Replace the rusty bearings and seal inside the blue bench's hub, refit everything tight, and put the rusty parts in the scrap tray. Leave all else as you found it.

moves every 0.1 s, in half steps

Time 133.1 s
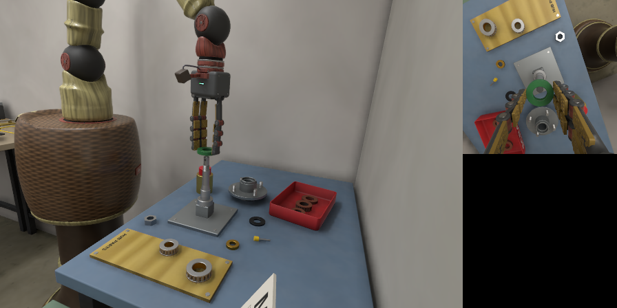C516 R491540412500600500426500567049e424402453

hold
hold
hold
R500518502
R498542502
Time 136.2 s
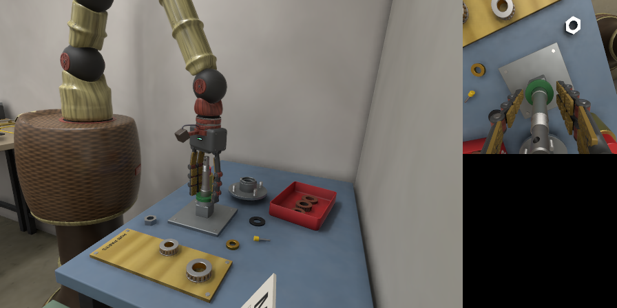C516 R491574412500600500426500567061e439419444

R498468502
R498436502
R498404502
R498392502
R500382500
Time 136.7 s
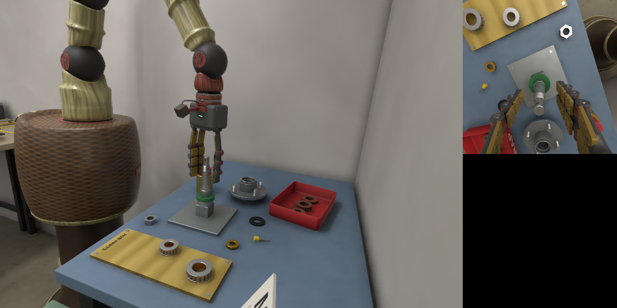C516 R491556412500600499426501567061e431409449

R499390494
R501416462
R503448423
R505484397
R505510389
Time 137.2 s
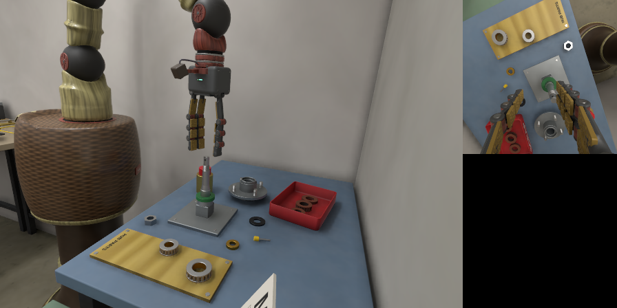C516 R492538398500600500426500567061e425405447

R503532391
R503540397
R502550405498500498500
R501558411
R502572417
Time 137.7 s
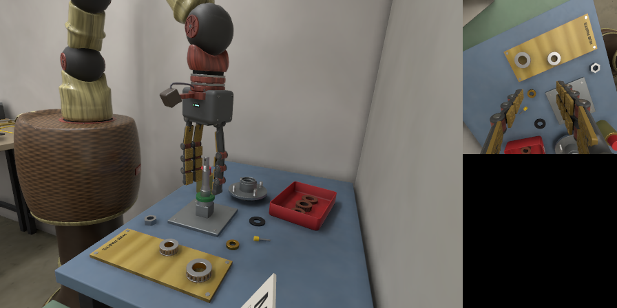C516 R494550371500600501426499567061e433419428

R503582425
R502592441
R499594457
R498580477
R497558491
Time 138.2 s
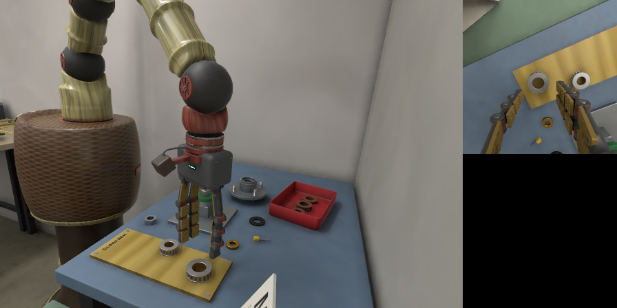C516 R495574356500600501426499567061e439438415

R498528500
R497508504
hold
hold
R496512499
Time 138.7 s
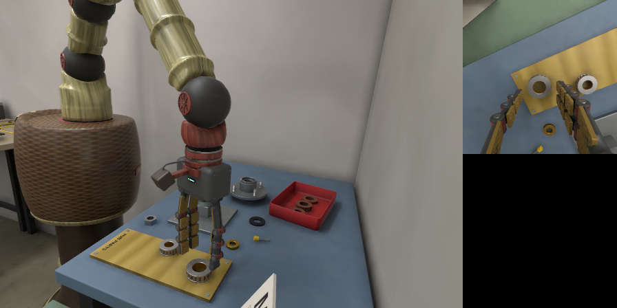C516 R495578356500600500426500567061e440440414

R494526497
R494530497
R498520500
R498508502
hold
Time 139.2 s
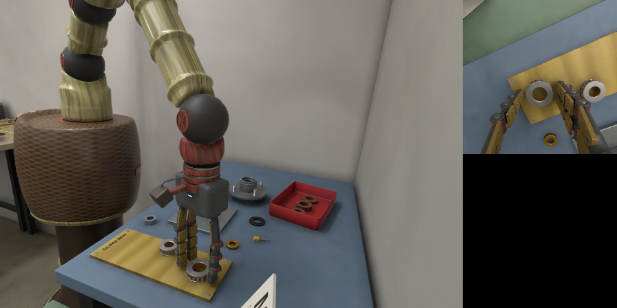C516 R494585355500600500426500567061e441444412

R500494502
R500496502500500500460
R498498502500500500460
R498496502500500500460
hold
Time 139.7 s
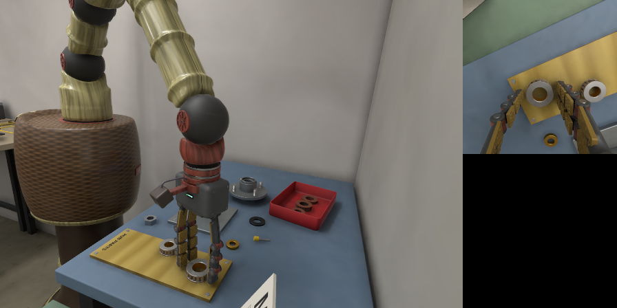C516 R494585355500600500426500567060e441444412

hold
R498496502500500500460
R498496502500500500460
R498496502500500500490
R498496502500500500490
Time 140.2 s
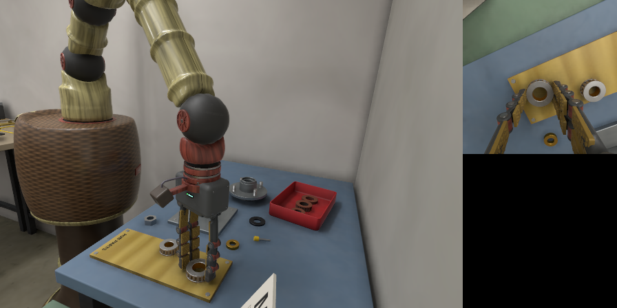C516 R494585355500600500426500567047e441444412

R498496502500500500490
hold
hold
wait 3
R499468504
R499438508
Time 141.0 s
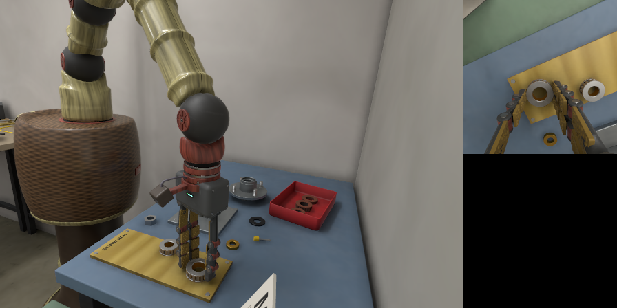C516 R494583355500600500426499567047e441443412

R499406516
R495396532
R496394548
R495402562
R495412574
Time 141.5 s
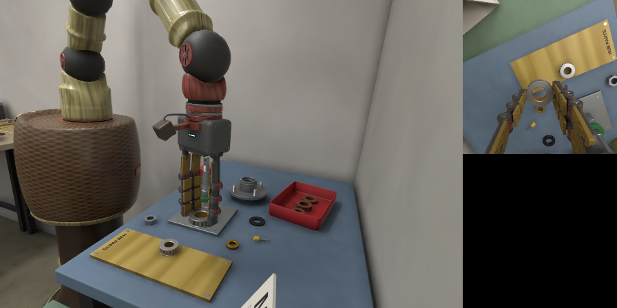C516 R493558365500600500426501567047e434424424

R496420583
R495428590
R494434596
R493444602
R492454604
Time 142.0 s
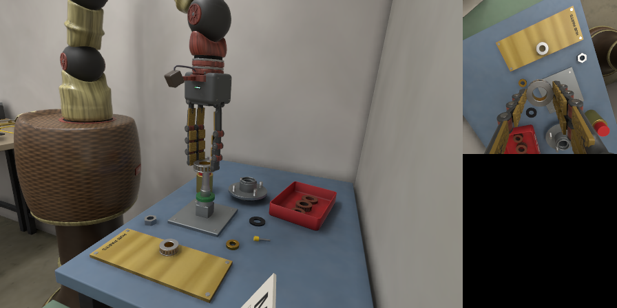C516 R492540388500600499426501567047e427408442

R492468608
R492482604
R494502580
R497518550
R498518524
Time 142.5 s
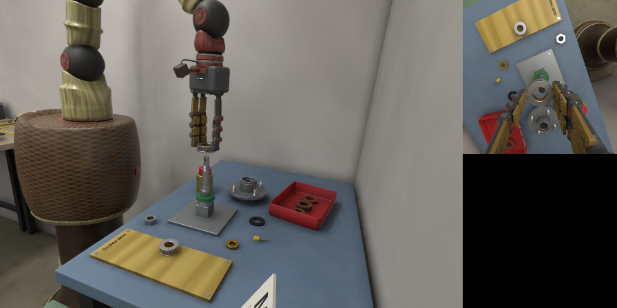C516 R491538411500600500426500567047e423402453

R497506508500500500500
hold
hold
hold
hold
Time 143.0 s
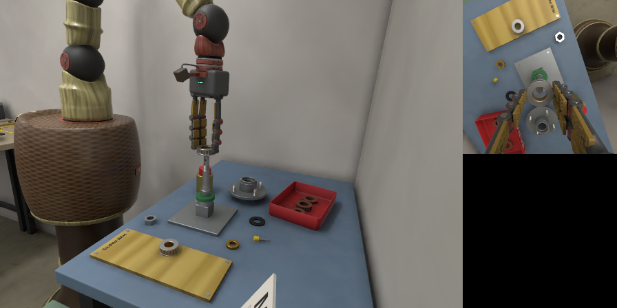C516 R491540412500600500426500567047e423402454

R500518502
R500544502
R499572504
R500582502
R497582504
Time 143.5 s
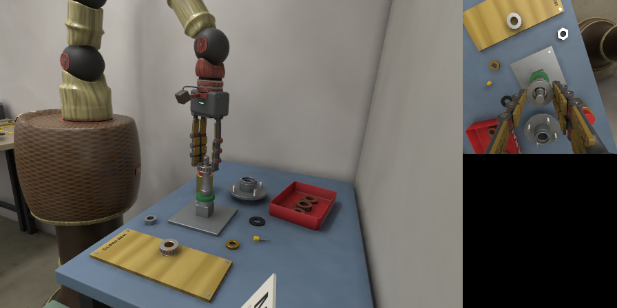C516 R491554412499600500426499567047e430409449

R498570502
R495550503
R495530503
R497524504
R497532504
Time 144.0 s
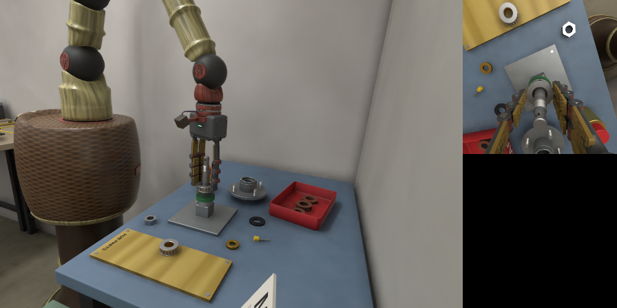C516 R491566412500600500426500567047e436415446

R498534502
R498530502
R497520504
hold
hold
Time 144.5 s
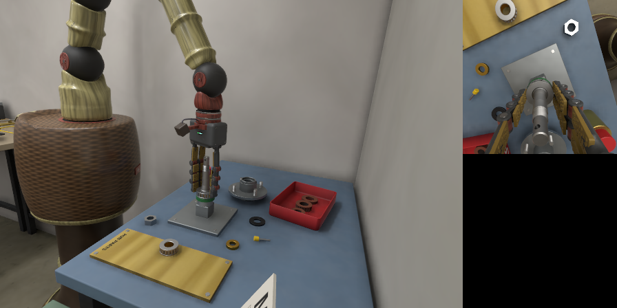C516 R491570412500600500426500567047e438418445

R497506504
R497500504500500500512
hold
hold
hold
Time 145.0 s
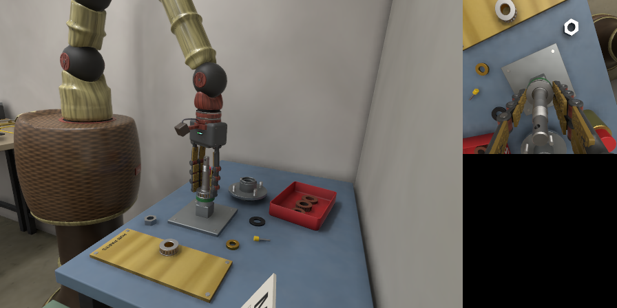C516 R491570412500600500426500567049e437418445

hold
R498494502
hold
hold
hold
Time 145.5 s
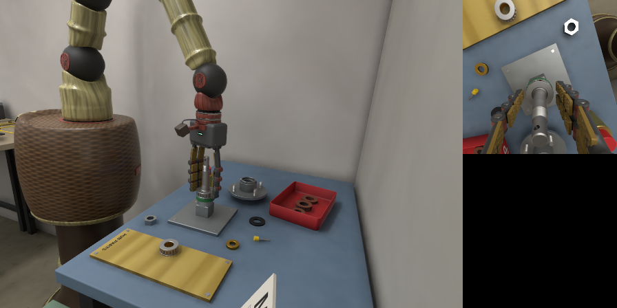C516 R491570412500600500426500567059e437418445

R498472502
R498444502
R500414502
R497402504502500500540
R498394502502500500540
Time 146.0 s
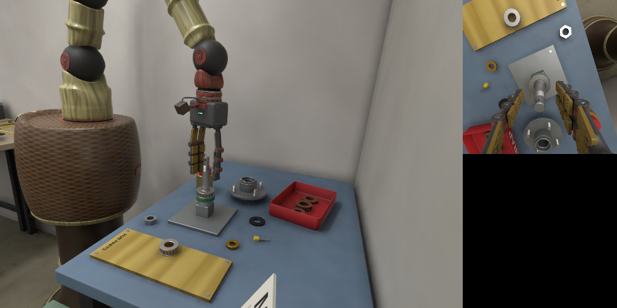C516 R491555412500600500426500567059e430409450

R503398505500502500540
R524416526500506500540
R546442553500512502540
R561472571500516502540
R568494579500516500540
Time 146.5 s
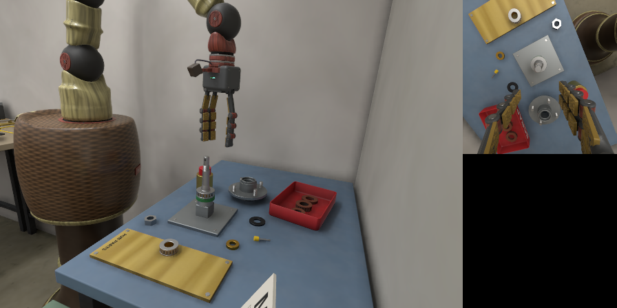C516 R500536421500600499431501573074e426402458

R564516576502518500540
R563528572502520498540
R557544569500522498533
R552558562500522498500
R542572552500520498500
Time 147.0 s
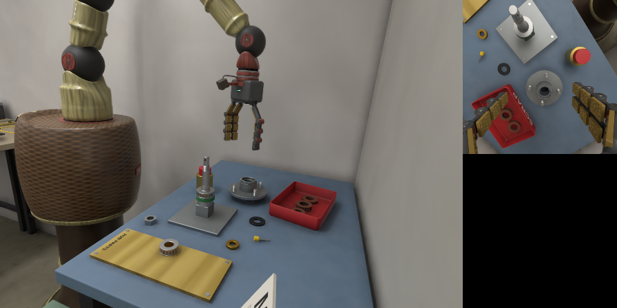C516 R517546440500600499446500584118e439410464

R533584542502518498500
R523592530500516498500
R515592519500514498500
R507574509500510498500
R499552504500508498500
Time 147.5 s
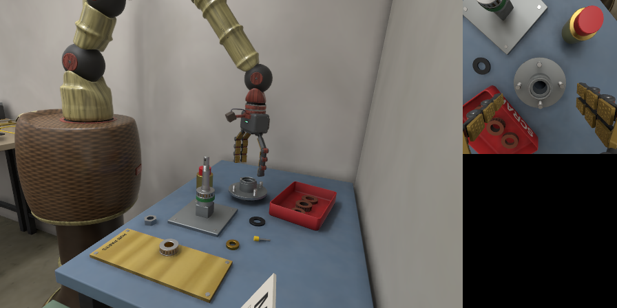C516 R523569448499600500458500591125e453423464

R498526502
hold
hold
hold
hold
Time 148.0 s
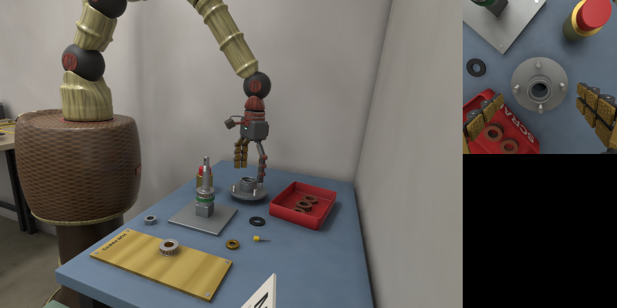C516 R523573448500600500460500592125e455425464

hold
R496498499
hold
hold
hold
R498520500
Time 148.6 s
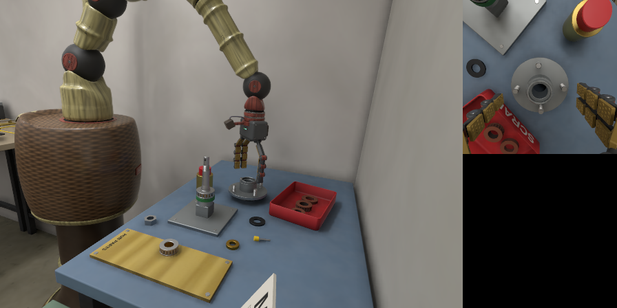C516 R523573448500600500460500592125e455425464

R496540499
R496548499
R500536500500500498500
R498520502
hold
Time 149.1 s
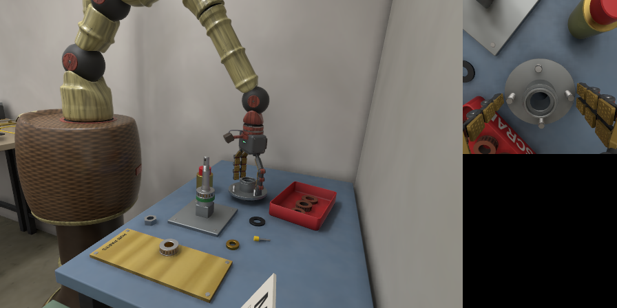C516 R523583448500600500460500592125e459432463

hold
R498496500500500500460
R498498500500500500460
R500498500500500500460
hold
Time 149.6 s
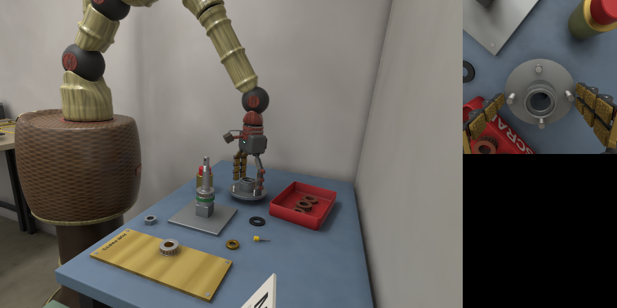C516 R523583448500600500460500592119e459432463

R498496502500500500460
R498496502500498500460
R498496502500500500460
R498496502500500500490
R498496502500500500490
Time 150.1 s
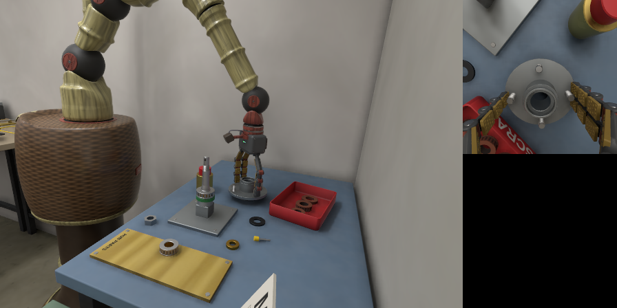C516 R523583448500600500460500592108e459432463

R498496502500500500490
hold
hold
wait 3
R498468500
R496438497
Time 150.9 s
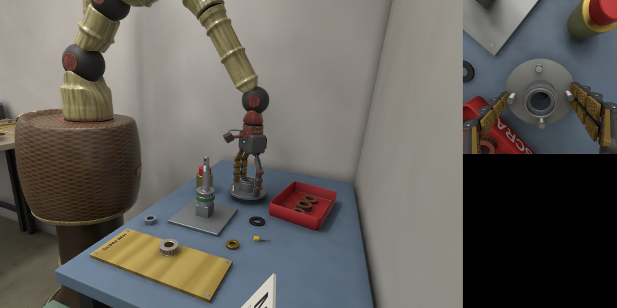C516 R522583448499600500460499592107e458431463

R499398494
R493366491
R486362485500500498500
R482372477
R474386465
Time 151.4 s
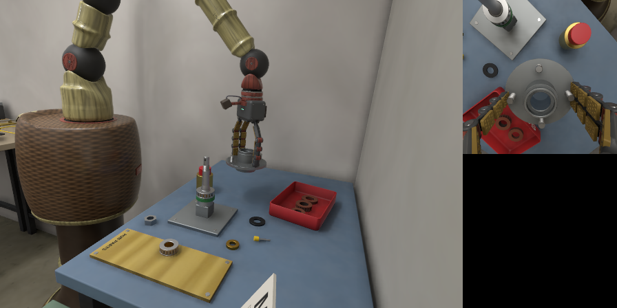C516 R519555445500600500460500592107e444414464

R469392456
R457402446
R446412438
R435430428
R430448423
